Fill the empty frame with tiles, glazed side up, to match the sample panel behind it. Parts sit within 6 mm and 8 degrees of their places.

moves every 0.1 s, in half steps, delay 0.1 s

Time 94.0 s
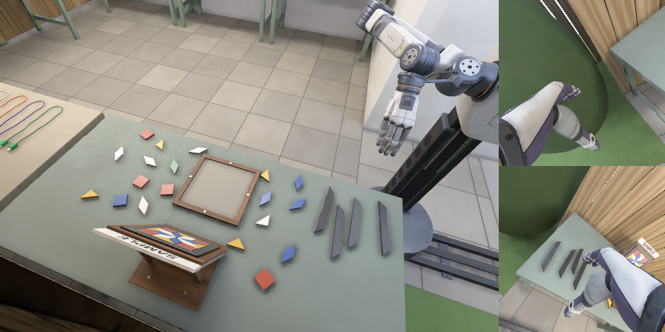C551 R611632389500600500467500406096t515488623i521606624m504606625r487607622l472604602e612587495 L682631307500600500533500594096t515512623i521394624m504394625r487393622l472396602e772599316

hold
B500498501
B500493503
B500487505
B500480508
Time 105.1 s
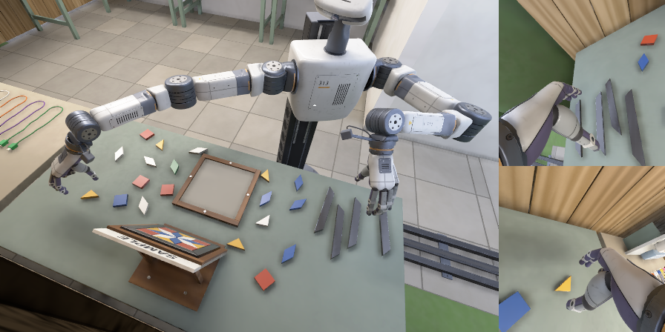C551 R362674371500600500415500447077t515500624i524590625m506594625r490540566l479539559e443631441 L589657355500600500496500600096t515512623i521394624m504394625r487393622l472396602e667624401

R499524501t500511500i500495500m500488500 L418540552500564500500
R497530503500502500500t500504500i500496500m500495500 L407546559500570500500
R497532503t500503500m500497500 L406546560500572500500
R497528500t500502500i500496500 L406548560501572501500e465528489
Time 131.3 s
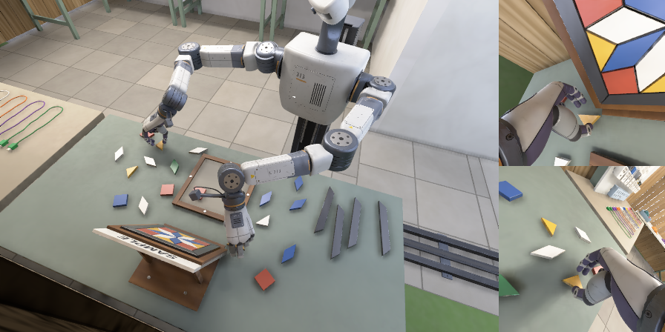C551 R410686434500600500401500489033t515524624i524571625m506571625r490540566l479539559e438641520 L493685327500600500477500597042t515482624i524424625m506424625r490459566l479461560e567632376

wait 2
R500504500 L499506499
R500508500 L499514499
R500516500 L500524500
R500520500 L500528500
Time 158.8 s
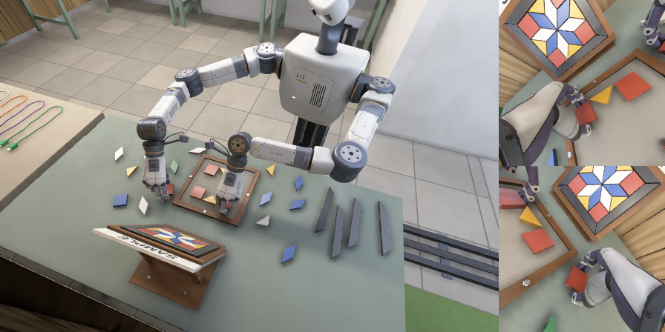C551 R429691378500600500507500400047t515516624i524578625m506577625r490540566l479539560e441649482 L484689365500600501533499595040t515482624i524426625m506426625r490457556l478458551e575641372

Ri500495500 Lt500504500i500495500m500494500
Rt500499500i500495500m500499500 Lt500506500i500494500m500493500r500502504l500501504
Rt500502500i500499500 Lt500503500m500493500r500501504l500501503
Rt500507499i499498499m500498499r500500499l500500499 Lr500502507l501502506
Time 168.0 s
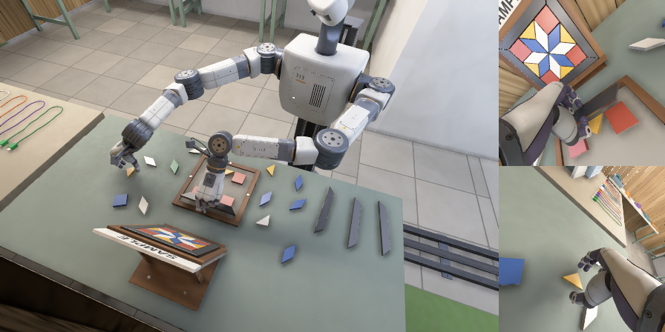C551 R391686399501600500407501536053t515513624i524581625m506581625r490540566l479539560e445642468 L469685361500600500535500594010t518471607i518437608m506455563r490457556l478459551e561635381

hold
L500500500
hold
hold
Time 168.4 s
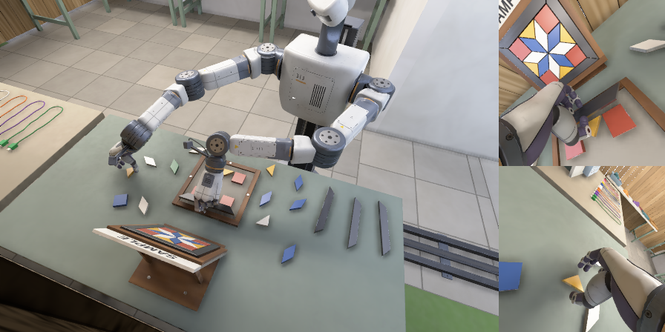C551 R390686399500600500407500537053t515513624i524581625m506581625r490540566l479539560e445642468 L468685361500600500533500594010t518471607i518437608m506455563r490457556l478459551e560636382

hold
R500504500501500501500t500505500i499495500m500495500 L499502499506502497500
R500510500 L497506497512502495500
R501518499t500505500i500495500m500495500 L496508496510502493500
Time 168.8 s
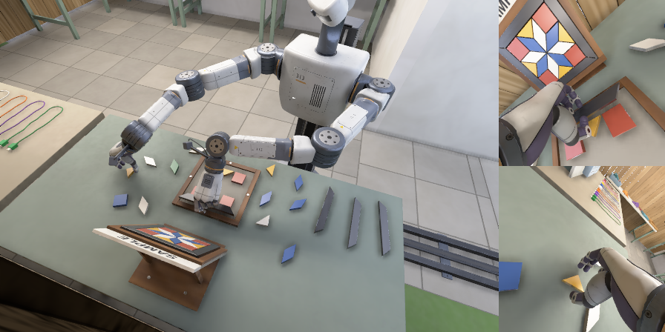C551 R390687399500600500407500537048t515515624i524578625m506578625r490540566l479539560e445643468 L468686361501600502534498594010t518471607i518437608m506455563r490457556l478459551e560636382

R500520500t500504500i500495500m500495500 L497510497
R501516501t500504500i500495500m500495500 L499516499501502499500
R501510501t500504500 L500520500
Rt500504500r500500499l500500499 L501518501
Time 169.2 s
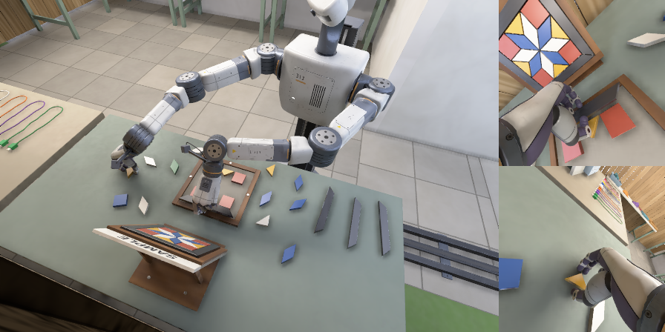C551 R390690399500600500407500537037t515520624i524572625m506572625r490540566l479539560e445644468 L467688361503600506535493593010t518471607i518437608m506455563r490457556l478459551e558637384

Rt500508499i500496499m500496499r500500497l500500497 L500512500
Rt500501500i501500500m500500501r499500500l500499500
Ri500501500m500501500r500500501l500500501
Rt499497500
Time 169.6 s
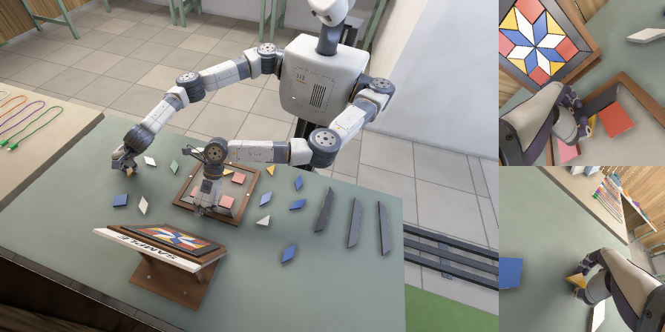C551 R390690399500600500407500537030t515525624i524570625m506570625r490540565l479539559e445645468 L467691361503600506535493593010t518471607i518437608m506455563r490457556l478459551e558639384

Rt499497500
Rt499497500
Rt500497500
Rt500503500i500496500m500496500 Lt500496497i501505498
Lt500498499i500502499
Ri500496500m500496500 Lt500501500i500499500
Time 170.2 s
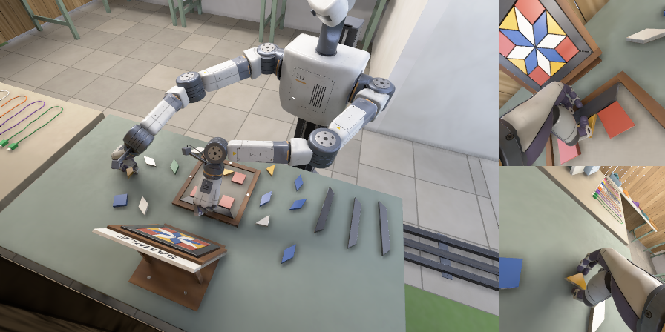C551 R390691399500600500407500537033t515522624i524571625m506571625r490540566l479539560e445645468 L467691361503600506535493593010t518471607i518437608m506455563r490457556l478459551e558639384

Rt500504500i500496500m500495500 Lt500504501i500497500
Ri500496500 Lt499506500i499494500
Rt500504500i500496500m500495500 Lt499504500i499494500m500501505r500502504l500500503
Rt500504500i500495500m500495500 Lt499502499m500502507r500501504l500501503
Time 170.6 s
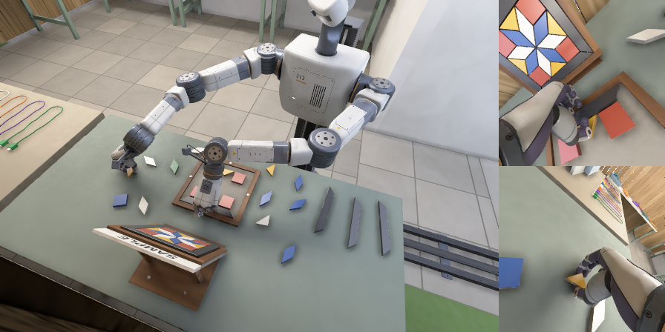C551 R390690399500600500407500537024t515526624i524565625m506565625r490540566l479539560e445645468 L467690361503600506535493593015t518475608i518434608m506455563r490457556l478459551e558639384

Rt500499500i500495500m500495500 Lm500502508r500502507l501502506
Rt500503499i500499499m500499499 Lm500500506l500501503
Rt501508498i499498499m500499499r500500498l500500498 Lm500499504r500500503l500500503
Rt501514497i499497499m500498498r500500497 Lr500500502l500500502
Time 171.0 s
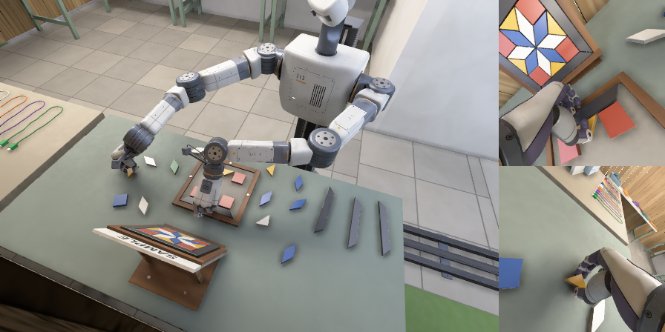C551 R390690399500600500407500537021t515525624i524562626m506561626r490540566l479539560e445644468 L467690361503600506535493593018t517477607i517430608m506457572r490459563l479460556e558639384

Ri499496499m500496498l501500497 Lr500500502
R499498499i499494498m500495498r500500497 L501498501m500500501
R499482499m500494498r500500497l501501498 L510484499500502500500r500500502l500500501
R500464500500498500500r500500497l500500498 L521468496500506500500
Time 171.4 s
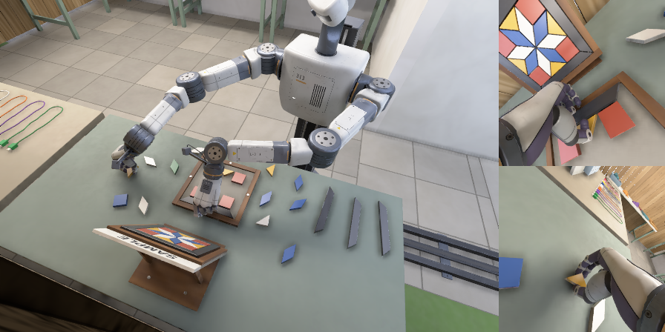C551 R390690399500600500407500537019t515528624i524563625m506562625r490540563l479539557e445644468 L467690361503600506535493593018t517477607i517430608m506456574r490459565l478460558e558639384

R506452500500492500500r500500497l500500498 L543466496500514500500
R514452498500484500500 L561474498500522500500l501501501
R526464495500470500500r500501497l500501498 L578488493500528500500e593496438
R536478494501454499500 L588496492500532500500e605498440
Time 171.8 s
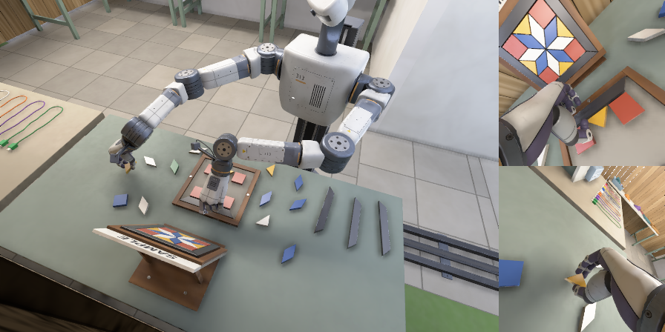C551 R391682399500600500405500532019t515528624i524563625m507562625r490540560l479540554e444641469 L475685360504600505543494590018t517477607i517430608m506456574r490459566l478461559e568636376

R547490495501440499500 L596502492501534501500e618504445
R554496493500430500500r499501498l500501498 L598502493501534501500e619504455
R558498492499426499500 L596500492500534500500
R558500492499424499500 L595500493500534500500
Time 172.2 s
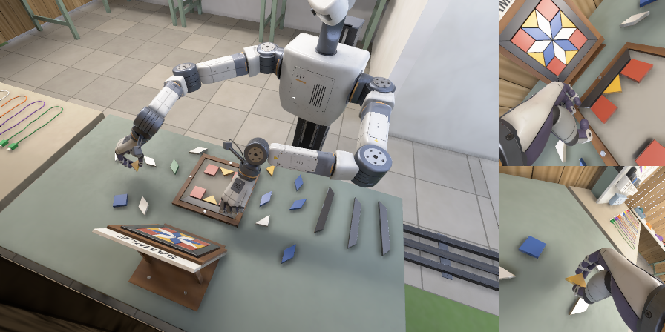C551 R400679398499600501400499493019t515528624i524563625m507562625r490541557l479541552e440641481 L494684359504600503563495578018t517477607i517430608m506456574r490459566l479461560e591636364

R557500491499424499500r500502499 L595500493500534500500
R557500491499424499500e491498549 L596502492501534501500
R558500489499424499500e493494542 L598500491501536501500
R558498489499424499500 L596500492501534501500
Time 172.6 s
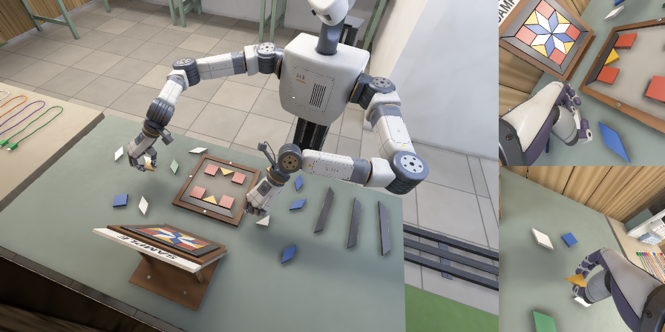C551 R412679396499600501418500442019t515528624i524563625m507562625r490543556l478541551e437643493 L514684357504600502580496560018t517477607i517430608m506456574r490459566l479461560e615638361

R560500491500424500500 L596500492500534500500
R557500491499424499500 L596500492500534500500e604494521
R557500491500426497500 L595500491500534500500e601490526
R557498491500424497500 L595500491501534501500
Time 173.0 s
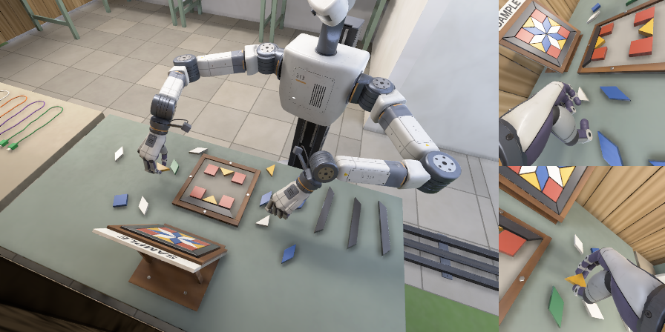C551 R424679394499600500459500409019t515528624i524563625m507562625r490543556l478541551e437643498 L533684355503600500592497539018t517477607i517430608m506456574r490459566l479461560e637638363

R557498491499424499500 L596500492501534501500
R557500491499424499500 L598500491501536501500
R557502491500426500500 L596500492500536500500
R558502489500424500500 L596502492500534500500
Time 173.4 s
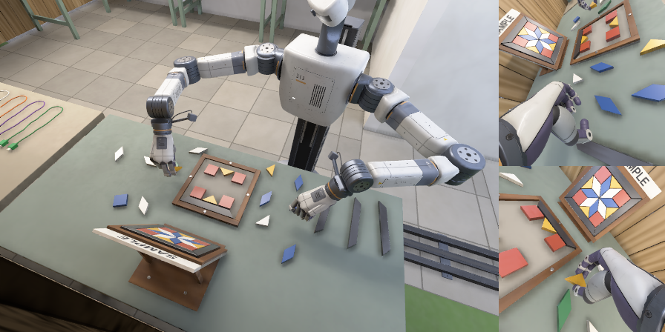C551 R436679392499600500511500401019t515528624i524563625m507562625r490543556l478541551e437644497 L553684354502600500599498515018t517477607i517430608m506456574r490459566l479461560e657637370

R558500489500424500500e509504451 L596500492501534501500
R557500491501424499500 L597502489501534501500
R557502491501424499500 L595506491501536501500
R557508491500426500500 L594514492500534500500
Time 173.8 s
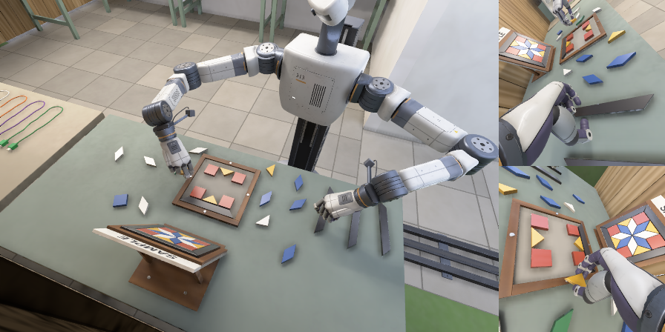C551 R448679390499600500561500421019t515528624i524563625m507562625r490543556l478541551e439646487 L573684352501600500600499491018t517477607i517430608m506456574r490459566l479461560e671636380

R550514492500436500500 L582520492500530500500
R541518494500446500500 L570526492501526499500
R528518495500462500500 L548526496501518499500
R519516496500476500500 L530522497500512500500
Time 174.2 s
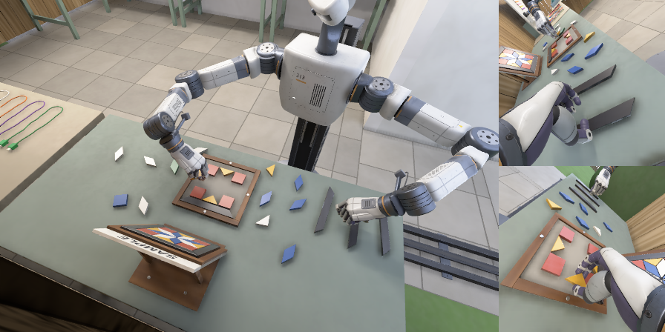C551 R458682389500600499590500456019t515528624i524563625m507562625r490543556l478541551e443648475 L590688350500600500595500470018t517477607i517430608m506456574r490459566l479461560e678636387

R509508497501488499500 L514514500
R503504500 L506506500
R500500500
hold
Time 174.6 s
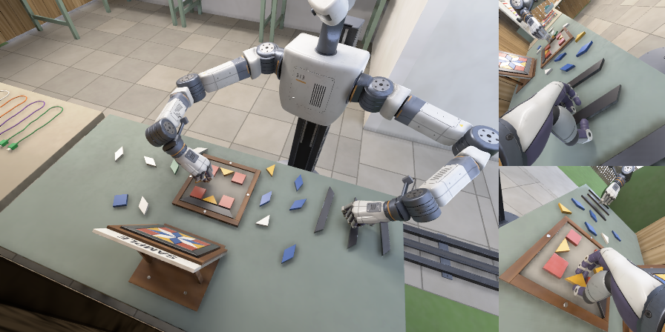C551 R461684388500600500594500467019t515528624i524563625m507562625r490543556l478541551e444649472 L594691350500600500594500465018t517477607i517430608m506456574r490459566l479461560e679636388

hold
R500504500503500500500 L499502499
R501508499504498499500 L499506499
R501518499 L500510500
R499524499e500500500 L500512500
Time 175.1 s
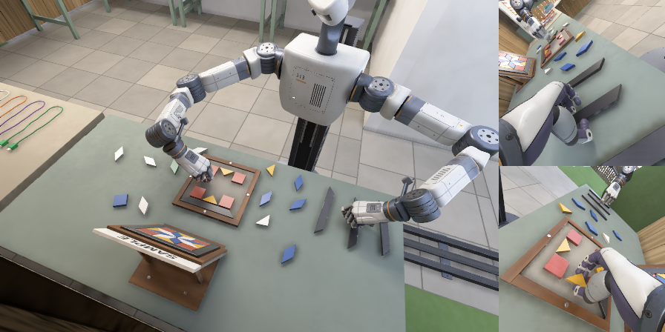C551 R461685388500600501595500467019t515528624i524563625m507562625r490543556l478541551e445649471 L594691350500600500594500465018t517477607i517430608m506456574r490459566l479461560e679636388

R499522501e499502501 L500508500
R499512501 L500504500
hold
hold
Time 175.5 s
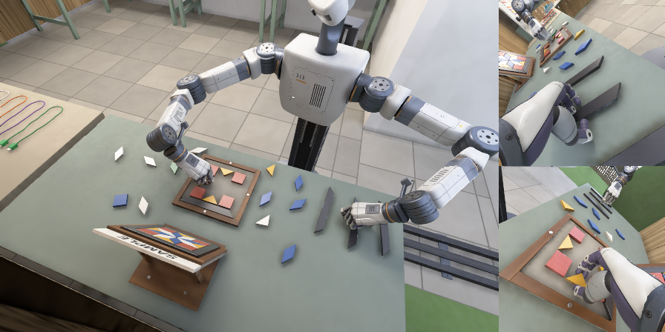C551 R461689388501600502595500468019t515528624i524563625m507562625r490543556l478541551e445650471 L594693350500600500594500465018t517477607i517430608m506456574r490459566l479461560e679636388

R500502500t500508498i500496499m500496499 Lt501495500i501505500
Rt500503500i500499500m500499500
Rt500499500i500501500m500501500 Li500505500
Rt500497500i499503500m500503500 Lt500498500i500505500
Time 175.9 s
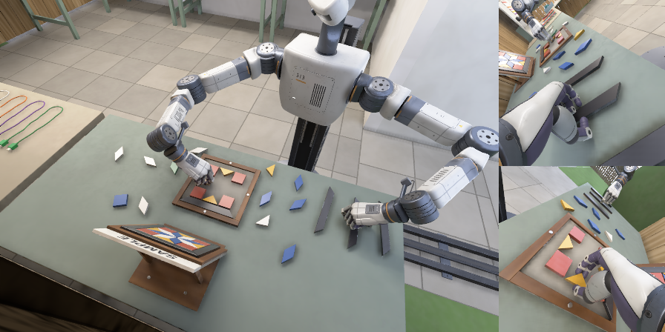C551 R461688388501600502595500468020t515527624i524563625m507562625r490543556l478541551e445650471 L594693350500600500594500465012t518473607i518434608m506456574r490459566l479461560e679636388

Rt500495500i500505500m500505500 Li500505500
Rt500493500i500508500m500509500r500498504l500500503 Lt500498500i501505500
Rt500493500m500510500l500499503 Lt500501499i501502499
Rt500494500i500503500m500508500r500498507l501498506 Lt500498498i501503498m500500498r500500498l500499498
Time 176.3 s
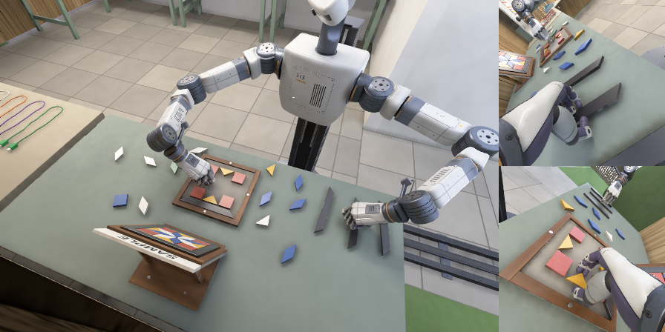C551 R461689388501600502595500468032t515523624i524570625m506569625r490542558l478541552e445650471 L594693350500600500594500465010t518472607i518437609m506456574r490459566l479461560e679636388

Rt500496500m500505500r500500504l500499503 Lt500495497i501505496m500500497r500500497l500500497
Rr500500504l500500503 Lt500494498m500500497l501500497
Rt500503500m500501500r500499504l500499503 Lt500494498i501507497m500500497r500500497l501500497
Rt501508500i500497500m500497500r500499502l501499502 Li501508497m500500497r500500497
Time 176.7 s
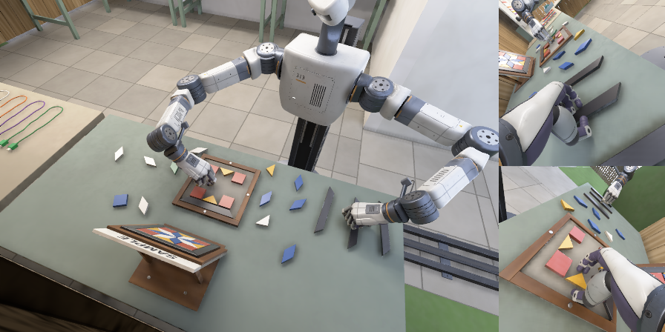C551 R461689388501600502595500468039t515519624i524571625m506575625r490541563l478540557e445650471 L594693350500600500594500465009t518471607i518437608m506456571r490460564l479461557e679636388

Rt501513498i499495499m500495499r500500498l501500498 Lm500500497l500500498
Rt501512498m500494499r500500497 Lm500500497r500500497l500500498
R501498499t499497501i500503501m500499501r500500502l500500502 L500496500
R501482499i501505501r500500502l500499503 L500472500m500500497r500500497l500499498
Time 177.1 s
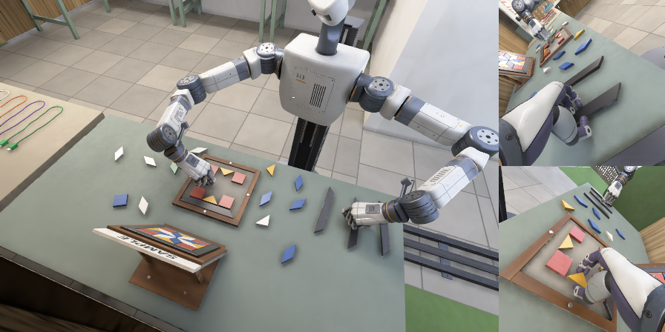C551 R461689388501600502595500468023t516530623i523567625m506570624r490540563l479540556e445650471 L594693350500600500594500465009t518471607i518437609m506456567r491460560l479461554e679636388

R500466500499500501500t499492502r500500502l500500502 L500446500
R500464500t500497500i500501500r500500501l500500501 L500442500500500500500m500500497r499499498l500499498
R499474501497500503500 L500456500
R500486500 L499478499
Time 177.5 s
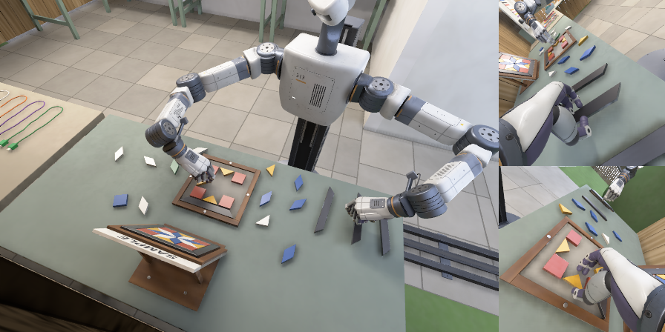C551 R461683388500600501595500468035t515522625i524572626m507571626r490540566l478539559e444648471 L594684350500600500594500465009t518471607i518437609m506456564r490459558l479460552e679635388

L499492499m500499499r500499499l500499499
hold
hold
Lr500499499
hold
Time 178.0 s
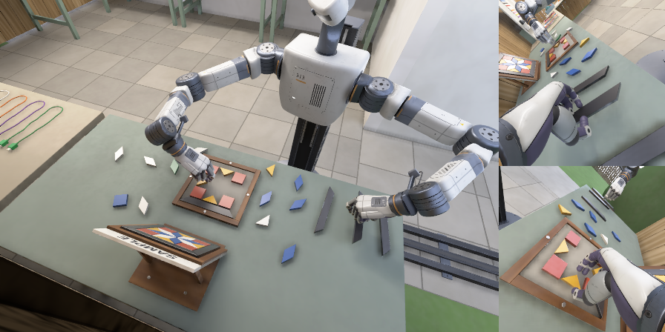C551 R461682388499600500595501468035t515522624i524571626m507571626r490540566l478539560e444647471 L594682350500600500594500465010t518471607i518437609m506455563r490458557l478458551e679635388

hold
Ri500502500m500499499
Rt500492502i499510502m499491495
Rt500480502i497519502m498480479
Rt501475500i494527499m499474461
Rt501476497i495523497m501485461
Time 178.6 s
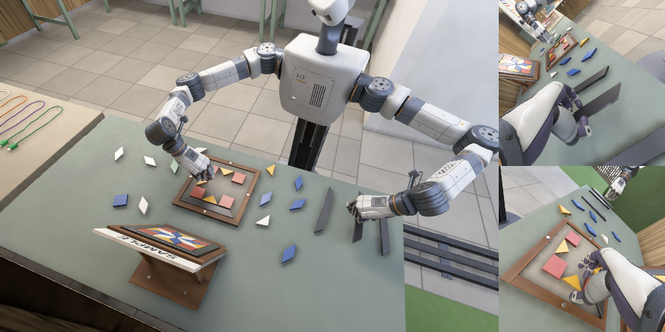C551 R461682388499600500595501468047t515508627i522586628m504555611r490540566l478539560e444647471 L594682350500600500594500465010t518471607i518437609m506455563r490458556l478458551e679635388

Rt500484496i494514496m501495475
Rt500491498i497506498m501498490
Rm500498494
Rm500499496
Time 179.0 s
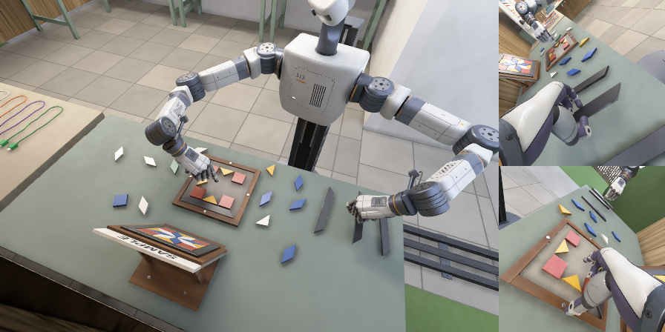C551 R461682388499600500595501468071t515488623i515605624m506544578r490540566l478539560e444647471 L594682350500600500594500465010t518471607i518437609m506455563r490458556l478458551e679635388

Rt500508501i500496501 L499498501500502500500
R496500498500506500500t500511501i500489501 L490496507500506500500
R489500494500514500500t500514500i500485500 L476492512500510500500
R478502488499526499500t500511496i500486495 L451490524500518500500e471498469
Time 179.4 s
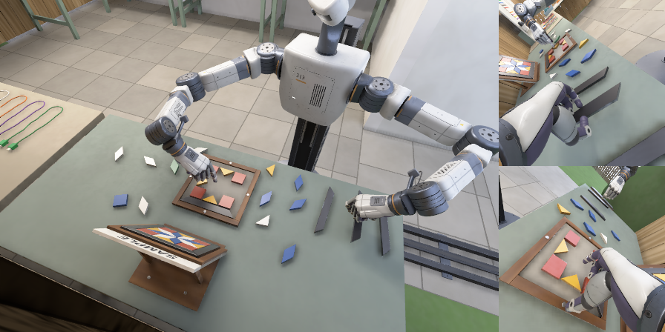C551 R461682388499600500594501465058t515497624i515597625m506544575r490540566l478539560e444647472 L593682351500600500593500462010t518471607i518437609m506455563r490458556l478458551e679635387

R467502482499538499500t500512490i500486485 L427492536500528500500
R455502479500552500500t500512484i500488484 L402496548500540500500
R449502474500560500500t501510486i501490488 L386500554500546500500
R447502470499564501500t500504496i500500499e491492522 L381500557500548500500
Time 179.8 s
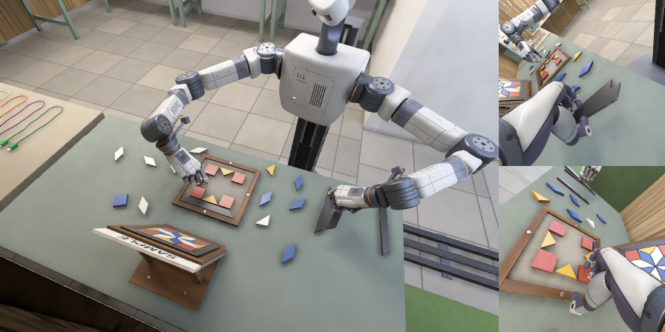C551 R453682384500600501579501439032t516513612i516578610m506544575r490540566l478539560e443647474 L577681359500600500582500443010t518471607i518437609m506455563r490458556l478458551e669636379

R447502470499566501500t500503499i501497499m500500498r500500499l501500499e491490519 L381498560500548500500
R446500471499566501500t500503498m500500499r499500500l501500500e492488515 L379498561501550501500
R447502473499566501500t500502497i500498498r499500500 L379498561501548501500t501494496
R446502471499566501500t500502498i500498500m500500501r500500501 L379500561500548500500e353504465
